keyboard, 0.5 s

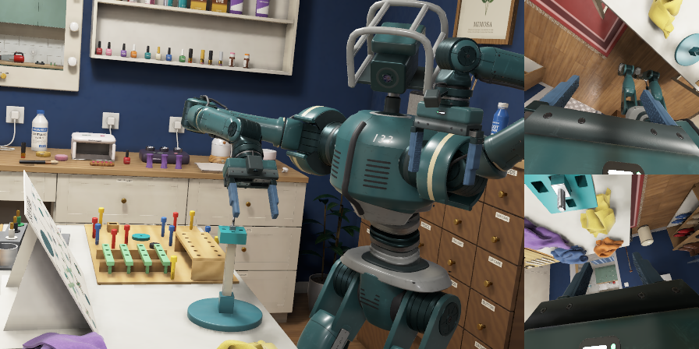R 19 333 1430, 19 69 -70, 96 1 27, 73. L 342 185 1250, 0 100 0, -64 0 77, 110. Base. Camera 603, 2 17 98, 100 -10 0

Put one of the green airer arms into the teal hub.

R> a14 r18 w14 i2 j1 x40
